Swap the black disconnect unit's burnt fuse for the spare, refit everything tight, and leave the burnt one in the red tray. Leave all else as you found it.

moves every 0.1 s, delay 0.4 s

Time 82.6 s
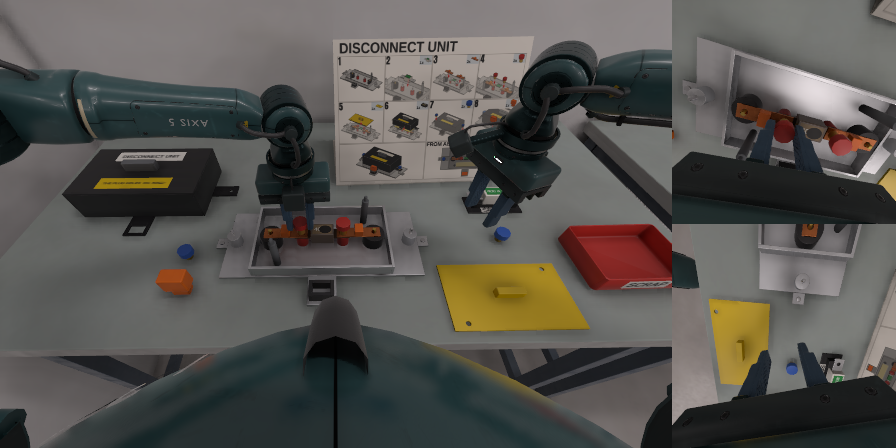C550 R561590330500600500469500595038e617523282 L484604334500600500599500517026e415533309 E500550

L500500500500441500500
L500500500500442500500
L500500500501442500500
L500500500501441500500e501496500
L500500500500441500500
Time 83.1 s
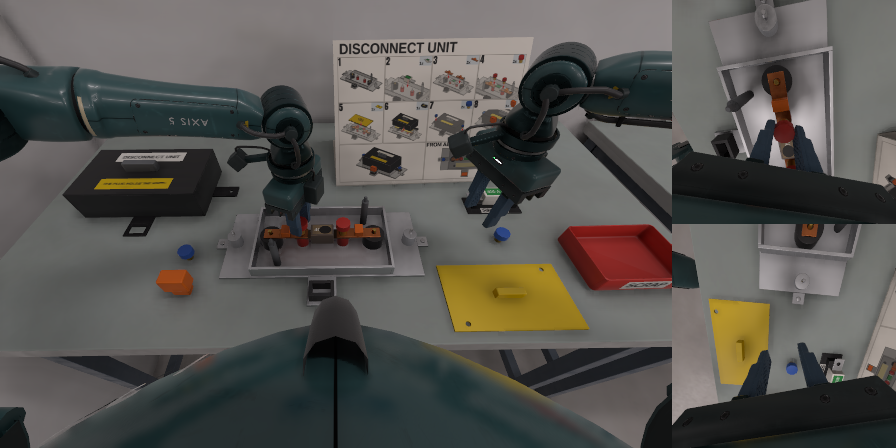C550 R561591330500600500469500595038e617523282 L484604334500600499517501599026e415532309 E500550

L500500499500441500500
L500500499501442500500
L500500499500441500500e502494500
L500500499500441500500
L500500499500441501500
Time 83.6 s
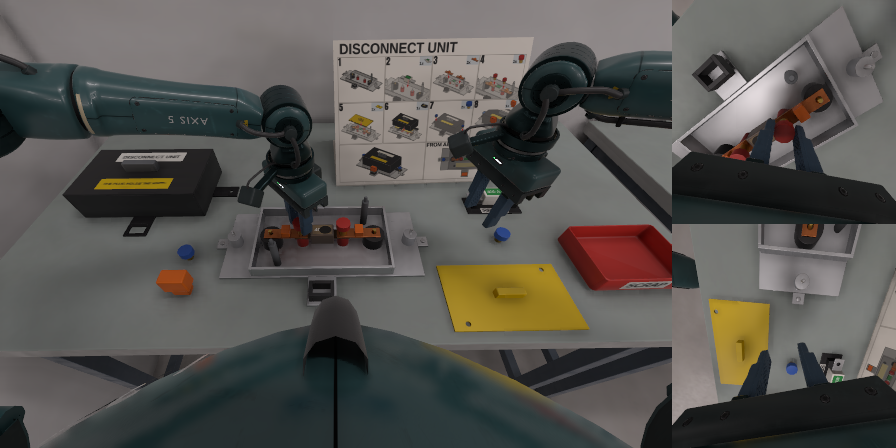C550 R561591330500600500469500595038e617523282 L484604334501600499426501568026e415531309 E500550

L500500499499442500500
L500500499500441500500
L500500499500444500500
L500500499499458500500e502495500
L501500500499475500500
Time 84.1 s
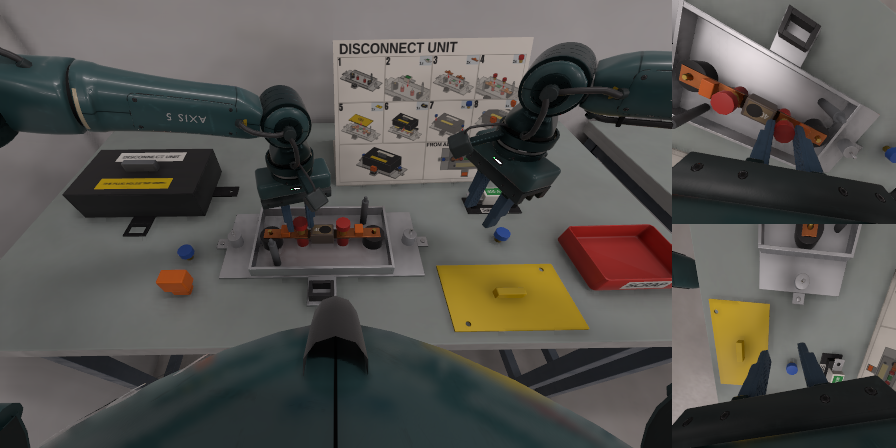C550 R561590330500600500469500595038e617523282 L484604334501600500407500464026e415529309 E500550

L501500500500489500500
hold
hold
L500500500500500500510
hold
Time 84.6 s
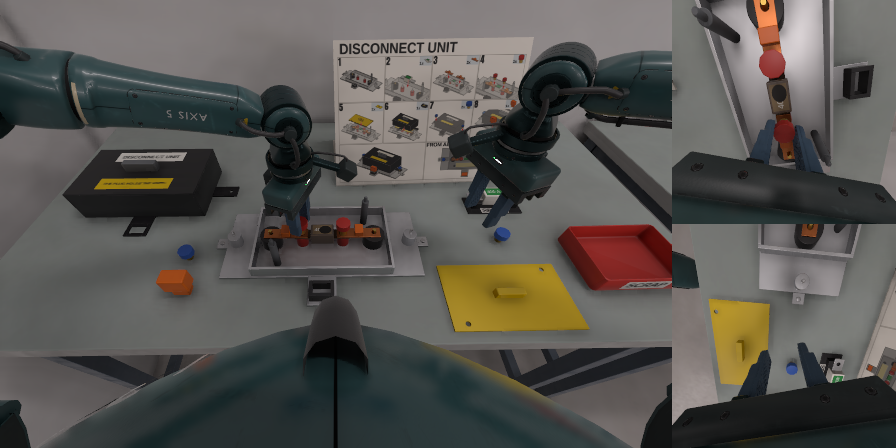C550 R561590330500600500469500595038e617523282 L484604334500600500468500405026e416527309 E500550

L500500500
hold
L500500500500504500500
L500500500500525500500
L500500500500547500500
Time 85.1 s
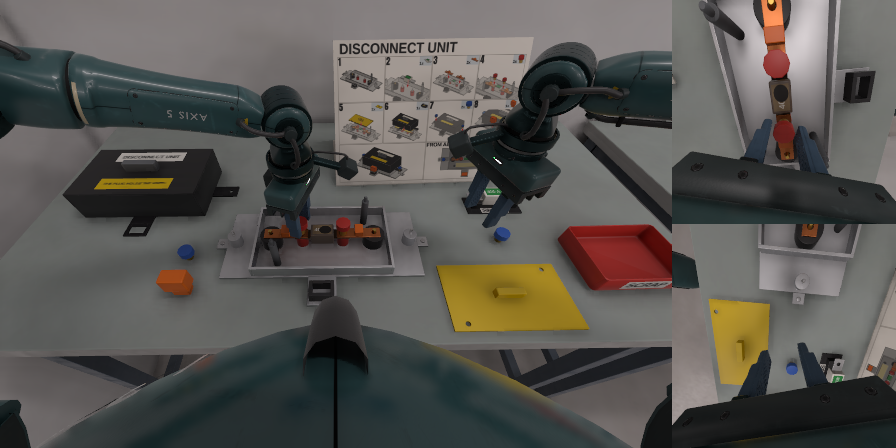C550 R561590330500600500469500595038e617523282 L484604334500600500469500405036e416527309 E500550

L500500500500556500500
L500500500500558500500
L500500500500559500500
L500500500500559500500
L500500500500559500500e500500500
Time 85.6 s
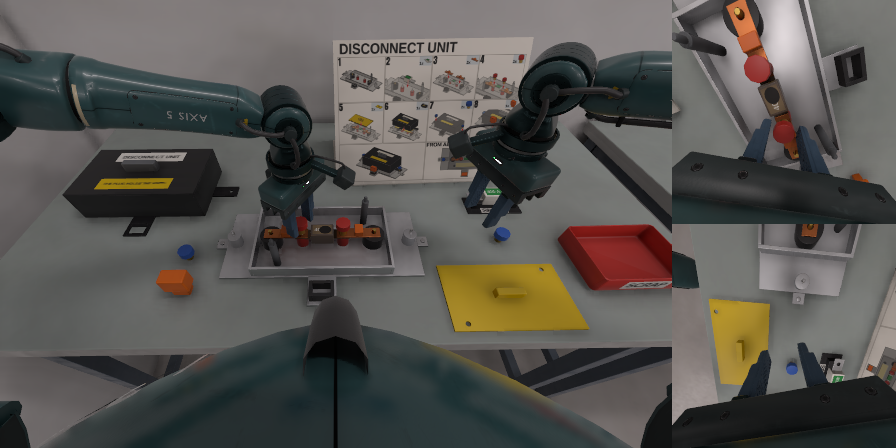C550 R561590330500600500469500595038e617523282 L484604334500600500437500423036e416528309 E500550

L500500500500558500500
L500500500500558500500
L500500500500558500500
L499500500500559500500
L500500500500559500500
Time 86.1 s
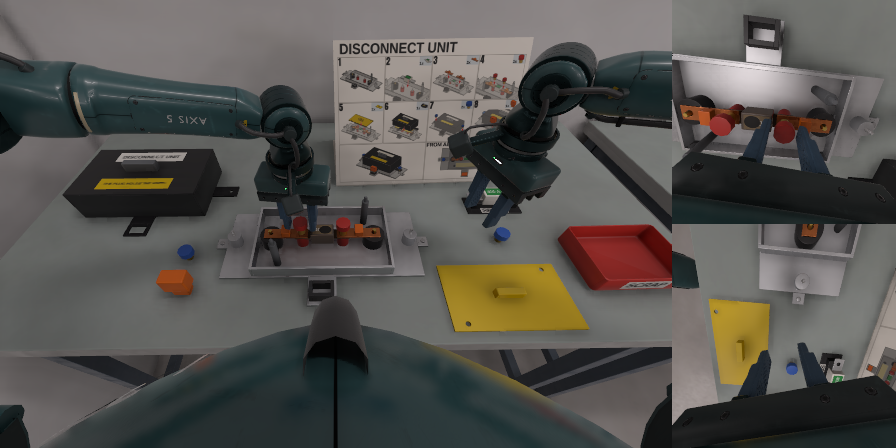C550 R561590330500600500469500595038e617523282 L484604334501600500403501523036e415530309 E500550

L500500500500558500500e500501500
L500500500500558500500
L500500500500559500500
L500500500500558500500
L500500500500559500500e500501500
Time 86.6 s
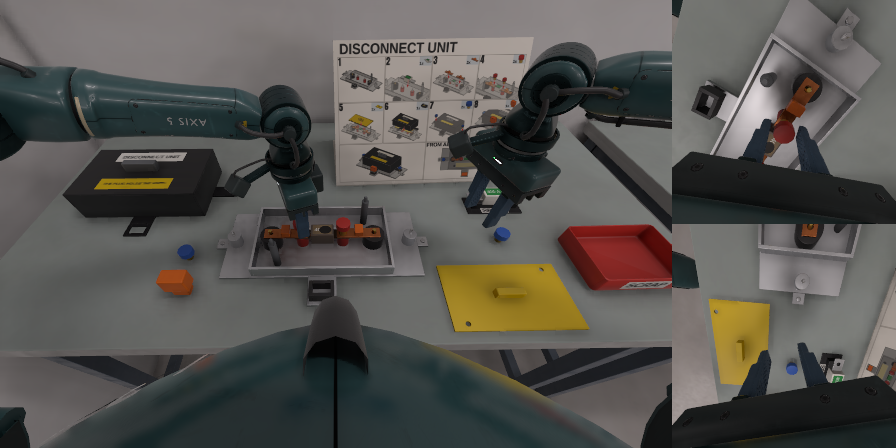C550 R561590330500600500469500595038e617523282 L484604334501600500477501597036e414532309 E500550

L500500500500559500500
L500500500500558500500
L500500500500559500500
L500500500500559500500e500499500
L500500500500556500500
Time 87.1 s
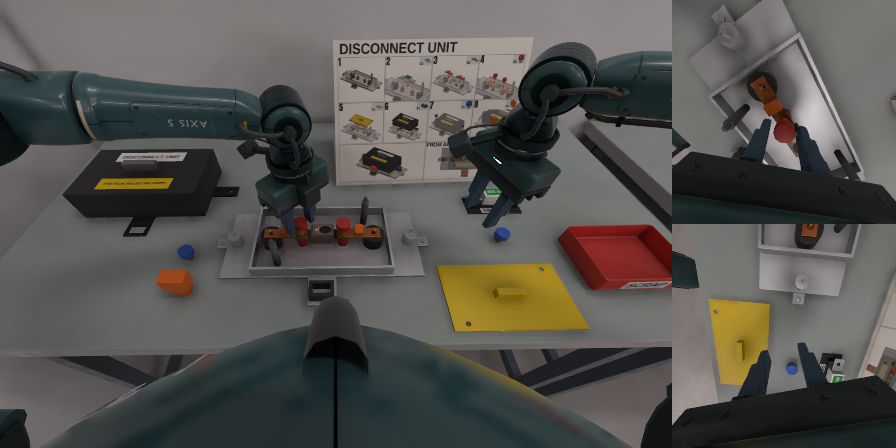C550 R561590330500600500469500595038e617523282 L484603334501600500583500555036e414533309 E500550

L500500500500541500500
L500500500500524500481
L500500500500511500500
hold
hold
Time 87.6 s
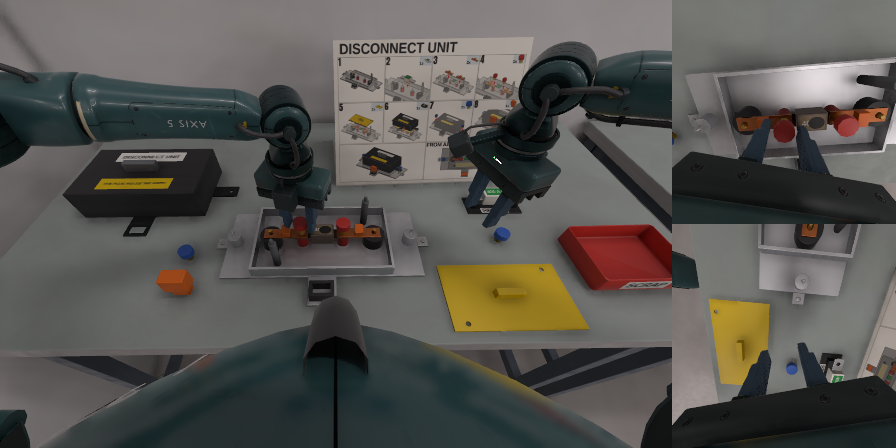C550 R561590330500600500469500595038e617523282 L484604334501600500592499461036e414534309 E500550

L500501500500496500500
L500500500500477500500
L500500500500455500500
L500500500500445500500e501496500
L500500500500444500500
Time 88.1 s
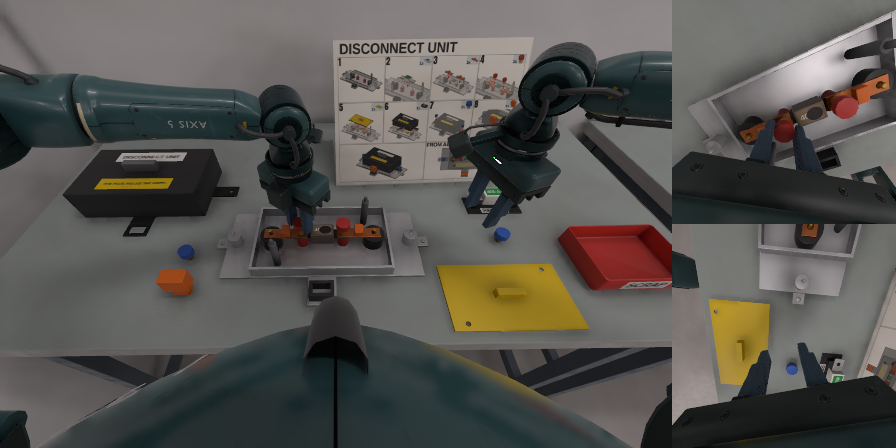C550 R561591330500600500469500595038e617523282 L484604334501600500581499442026e414534309 E500550

L500500500500443500500
L500500500500443500500
L500500500500444500500
L500500500500443500500
L500500500500443500500e501495500
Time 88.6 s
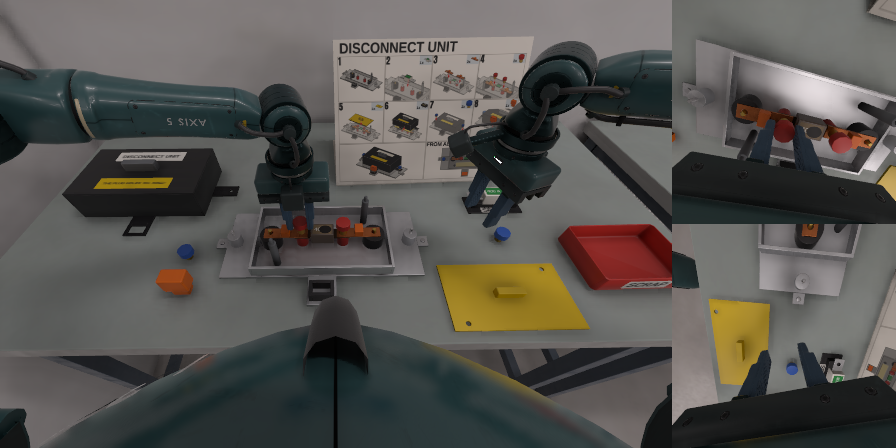C550 R561590330500600500469500595038e617523282 L484603334501600500599499514026e414533309 E500550

L500500500500444500500
L499500500500444500500
L499500500500443500500
L499500500500444500500
L500500500500443500500e501495500
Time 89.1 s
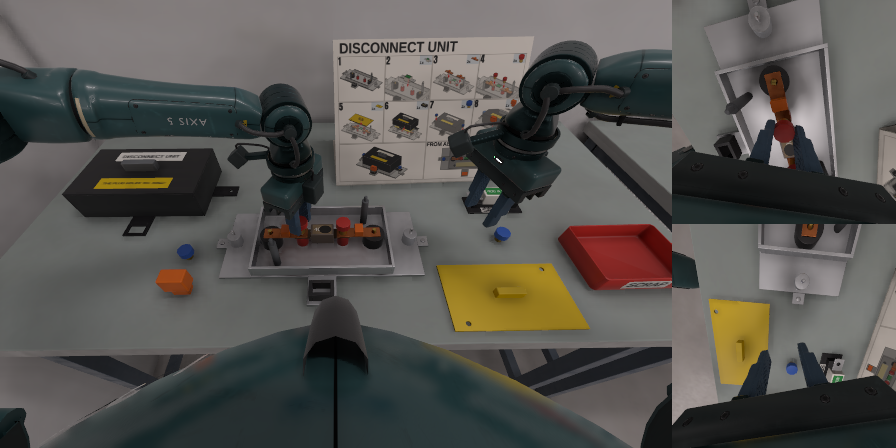C550 R561590330500600500469500595038e617523282 L484603334501600500534500594026e415532309 E500550

L500500499500443500500
L500500499500443500500
L500500499500444500500
L500500499500443500500
L500500499500444500500e502495500
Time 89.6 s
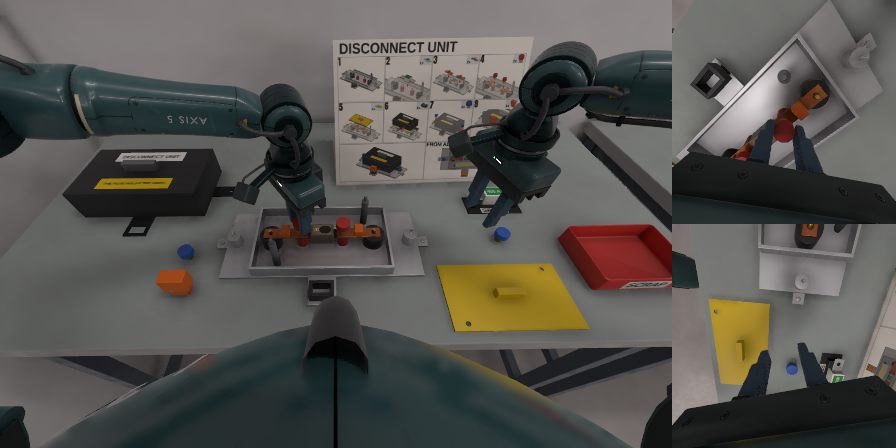C550 R561591330500600500469500595038e617523282 L484604334500600500426500567026e415530309 E500550

L500500499500443500500
L500500499500443500500
L500500499500444500500
L501500499500444500500
L501500499500446500500e502495500
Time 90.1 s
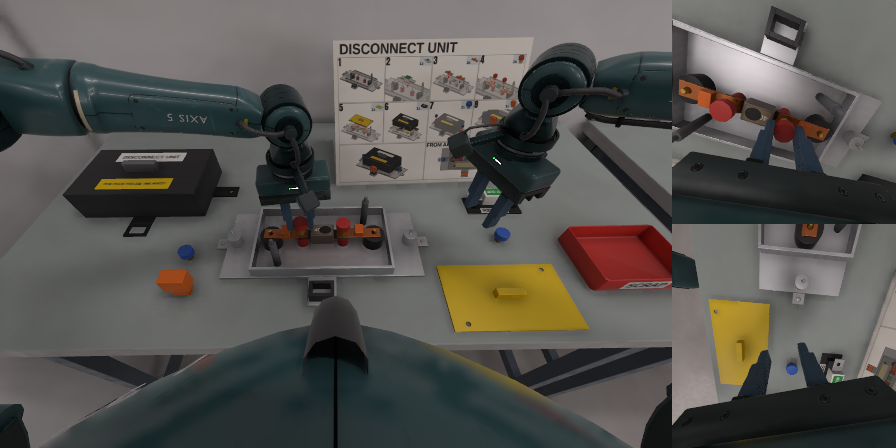C550 R561591330500600500469500595038e617523282 L484603334500600500403500478026e415529309 E500550

L501500500500459500500
L501500500500475500500
L500499500500489500500
L500497500
L500496500
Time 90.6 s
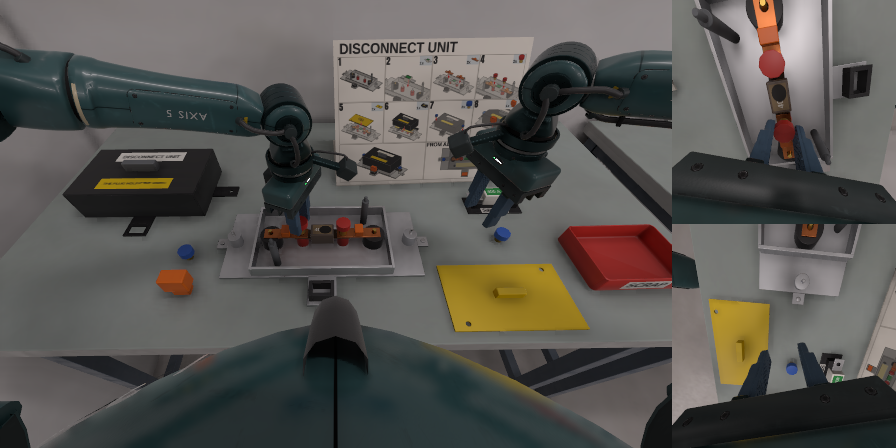C550 R561590330500600500469500595038e617523282 L484603334500600499479499402026e416527309 E500550

L500496500
L500498500
hold
hold
R490499501 L497494500500502500500
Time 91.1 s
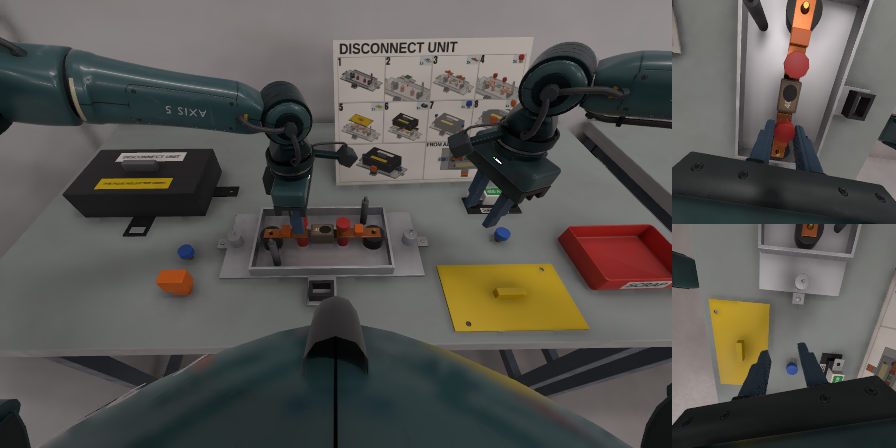C550 R561590330500600500469500595038e617523282 L484602334500600499494499400026e416526309 E500550

R477498502 L492489501500505500500
R463496503500501500500 L480490503500513500500
R452496504500502500500 L467493504500523500500
R445499505e460491532 L454497505501531500500
R441502504500502500500 L446501506501536500500
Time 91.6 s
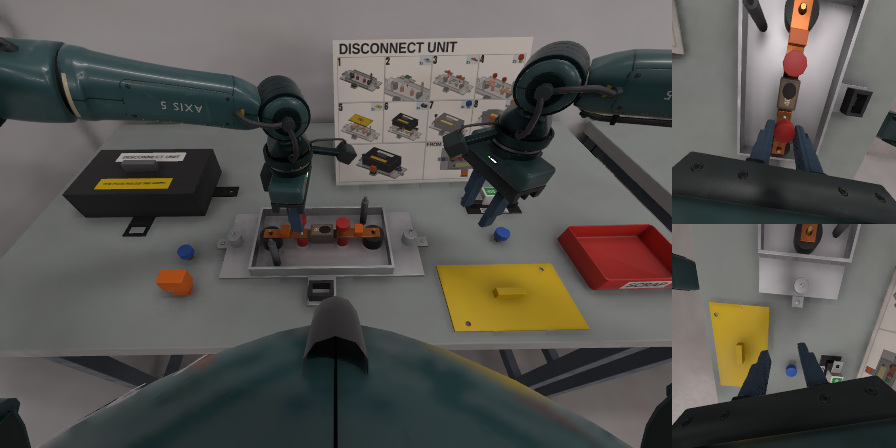C550 R557590330500600500469500595038e616522283 L483600334500600499492499400026e415526308 E500550

R442505504 L444504506500538500500
R443510505501501500500 L444506506500539501500e467504475
R447513505501502500500 L446513507500538501500
R452513504 L448520506501536501500
R464511503500501501500 L453523505500532501500
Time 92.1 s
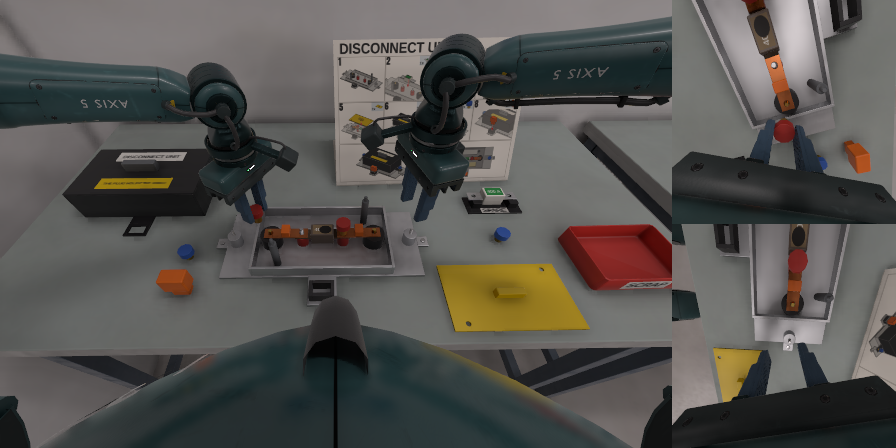C550 R526590333500600500472500596038e592519302 L458598337501600501437501422026e395527297 E500550

R478507502 L462520505500527501500
R491503501 L475518503501519501500
L487515501501510501500
R500500500 L495510501
L499507500500501500500
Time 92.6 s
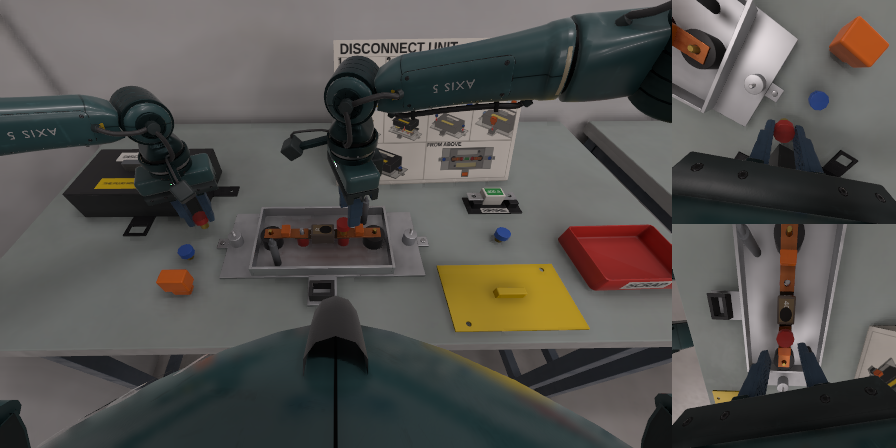C550 R505596335500600500474500597038e574522309 L433607340500600501405501470026e384531288 E500550

L500505500
L500503500500500500512
hold
hold
hold
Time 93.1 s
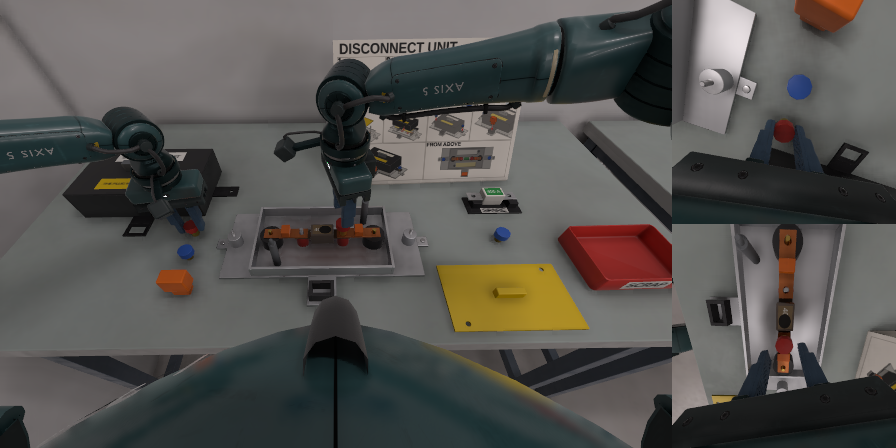C550 R503596335500600500474500597038e572522310 L428614341500600502401500483026e382534285 E500550

hold
hold
R500508501500498500500 L501489500500501500500
R500515501500496500500 L500479499500505500497
R500517500 L500476495500520500500
R500515500 L499478490499537500500e495490492
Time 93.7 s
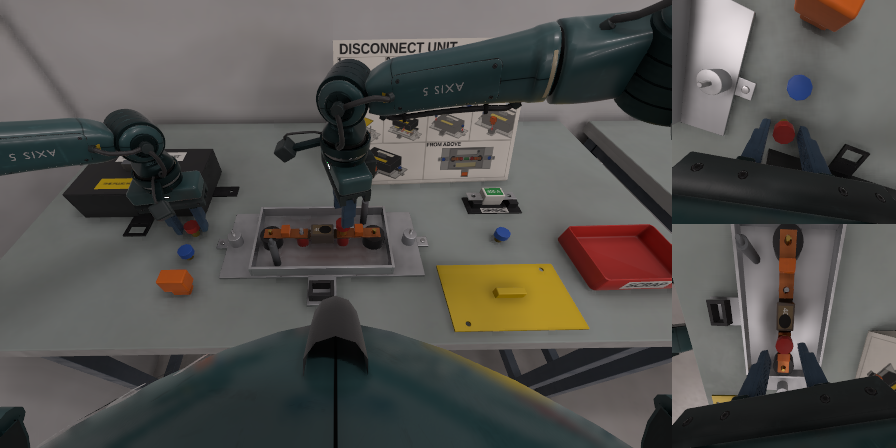C550 R503596335500600500474500597038e572522310 L428614341500600502401500483038e382535285 E500550

R500511500 L499479488499547501500e493490489
R500506500501500500478 L499482487499550501500e494493490
L499483487499551501500
R500500500500500500500 L499483487499552500500
L499483487499552500500
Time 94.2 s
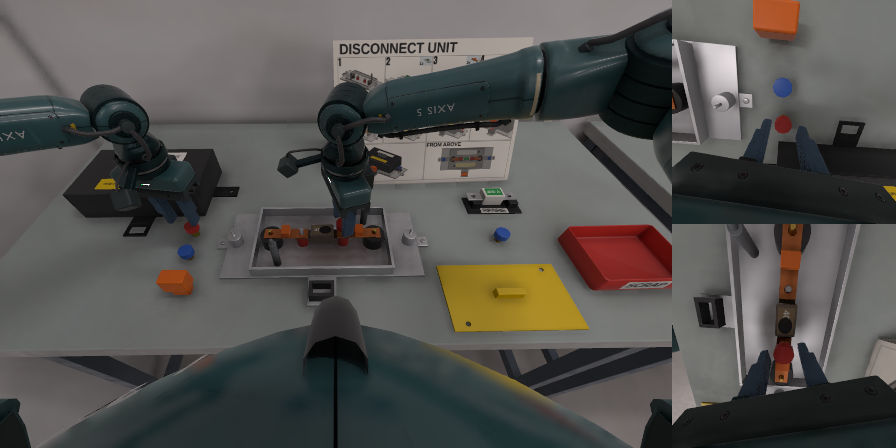C550 R503604335500600500471500596038e571526311 L428604338500600502403500523035e380531282 E500550

L499484488499549500500
L499486491499540500500
R500500500500496500500 L499490493499531500500e498496495
R500500501500476500500 L500495496499516500500
R500500501500453500500
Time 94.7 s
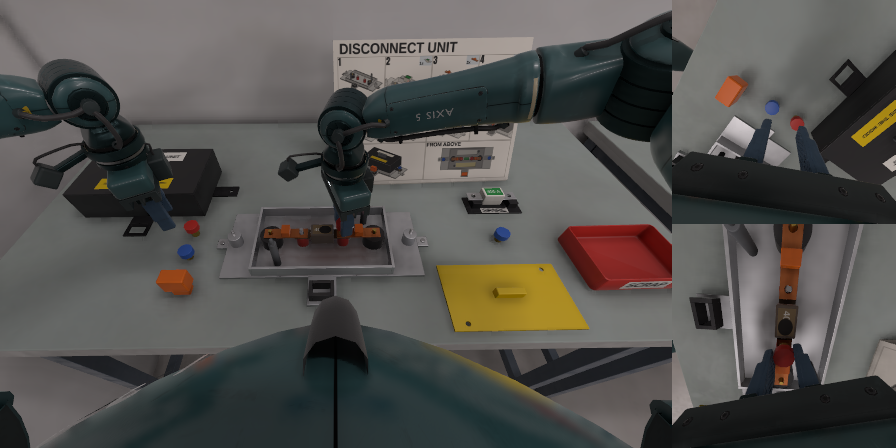C550 R503605335500600501471499596026e571527311 L427594331500600501464499593035e376529276 E500550

R500500501500443500500e502502500
R500500501500441500500 L500501501500500500500
R500500501500442500500
R500500501500442500500
R500500501500440499500
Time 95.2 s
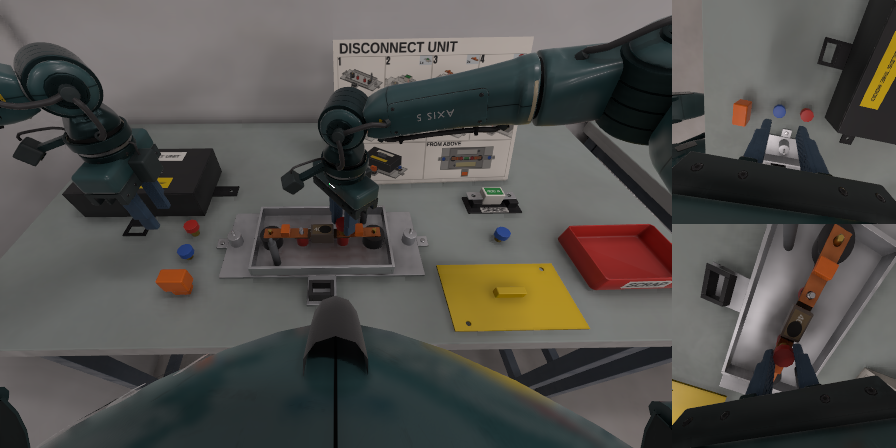C550 R503604335500600501430499572026e571528311 L427590328500600500501500600035e375528274 E500550

R499500501500441499500
R499500501500442499500
R500500501500441499500e500501500
R500500501500440500500
R499500501501440500500
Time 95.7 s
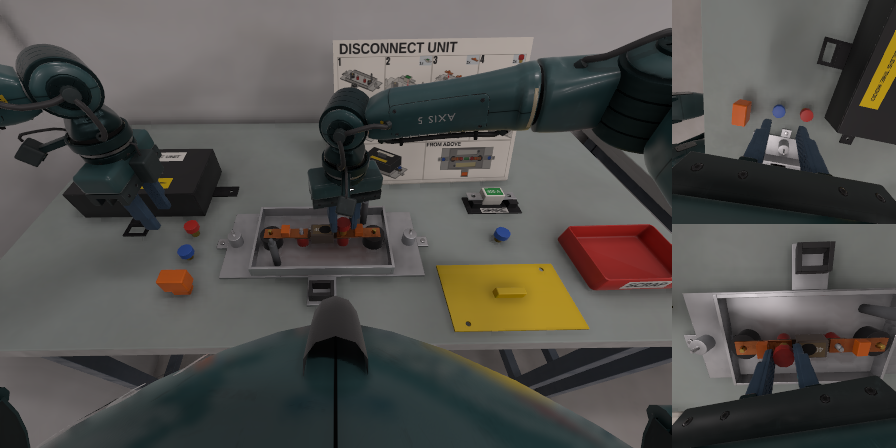C550 R503605335499600501405499469026e572530311 L427590329500600500501500600035e375528274 E500550

R499500501501441500500
R499500501501441500500
R499500501501441500500e500500500
R499500501501441500500
R499500501501441500500
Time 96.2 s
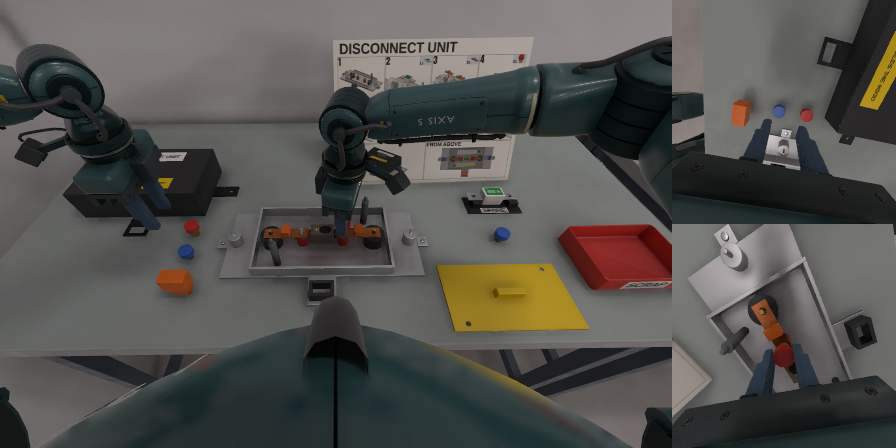C550 R503605335500600500485500401026e573532311 L427590329500600500501500600035e375528274 E500550

R499500501501442500500
R499500501500441500500
R499500501500441500500
R499500500500441500500
R499500500500445500500e499498500
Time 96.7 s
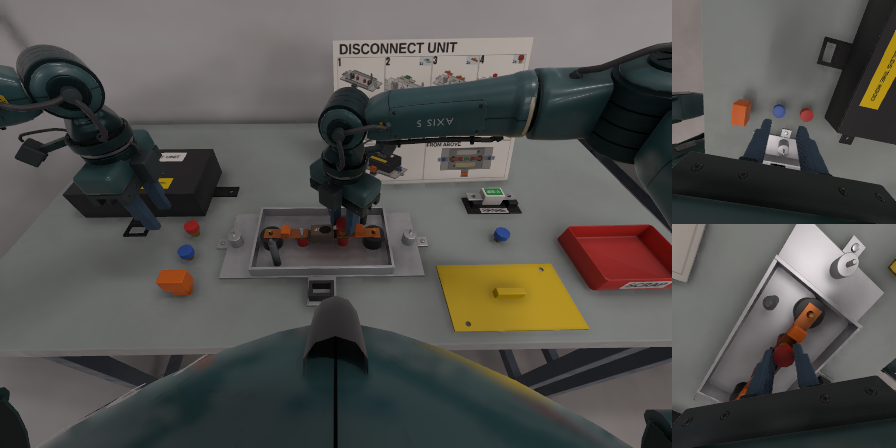C550 R503605335500600500588500453026e573534311 L427590329500600500501500600035e375528274 E500550

R499500500500458500500
R499500501500474500500
R499500501500488500500
hold
hold
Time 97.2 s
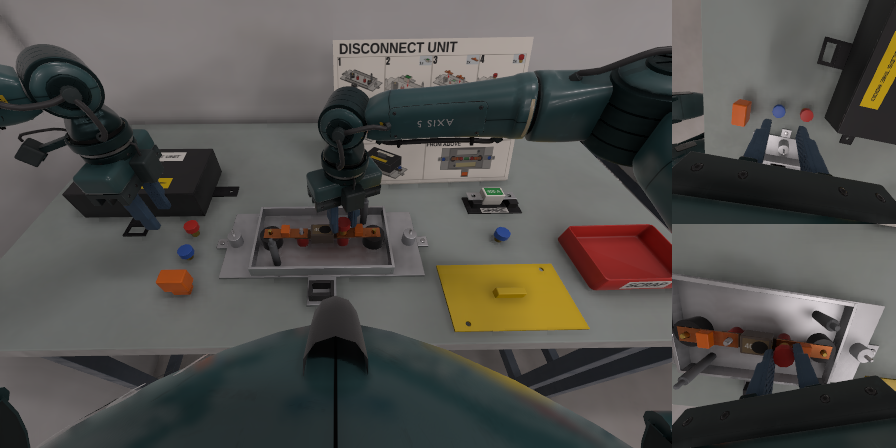C550 R503604335500600500590500544026e573534311 L427590329500600500501500600035e375528274 E500550

R499500500500501500510
hold
R500500500
hold
R500500500500504500500
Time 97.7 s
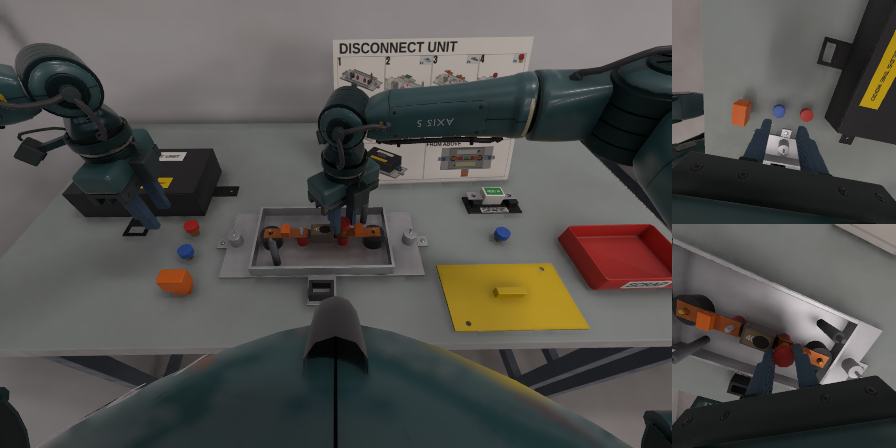C550 R503604335500600500582500558030e573534311 L427590329500600500501500600035e375528274 E500550

R500500500500525500500
R500500500500547500500
R500500500500557500500
R500500500500558500500
R500500500500559500500
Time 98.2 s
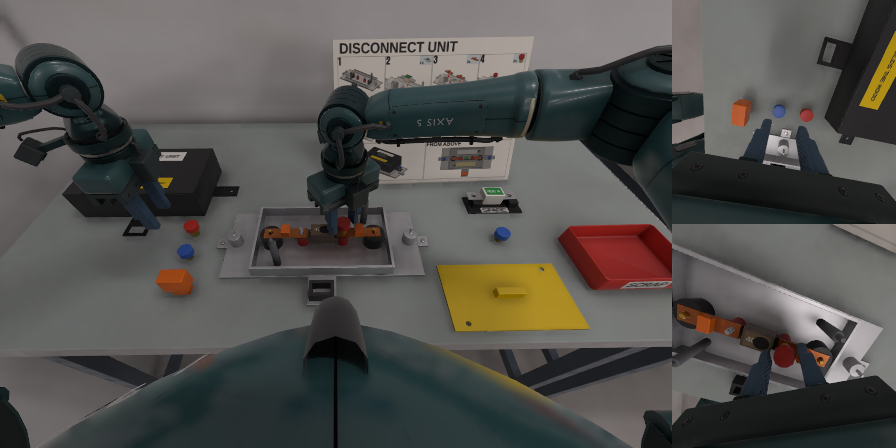C550 R503604335500600500586500551036e573534311 L427590329500600500501500600035e375528274 E500550

R500500500501559500500
R500500500501559500500e499496500
R500500500500559501500
R500500500500559501500
R500500500500558500500e498495500
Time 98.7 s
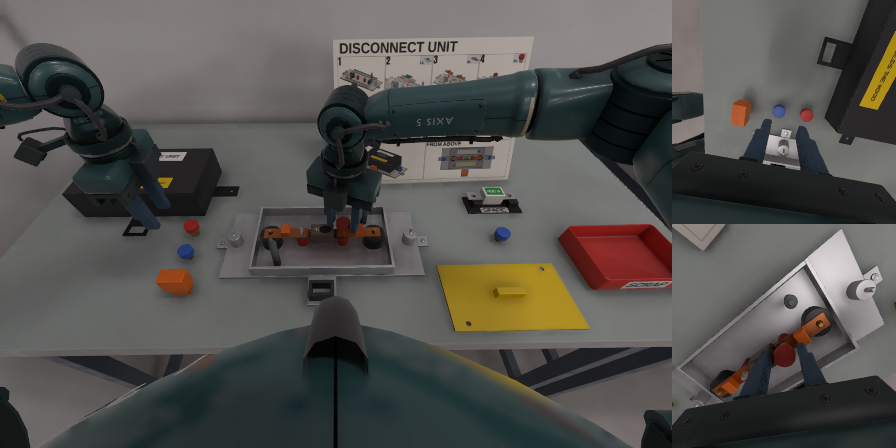C550 R503604335500600500580500440036e573534311 L427590329500600500501500600035e375528274 E500550

R500500500500559500500
R500500500500559500500
R500500500500559500500
R500500500500559500500
R500500500500558500500
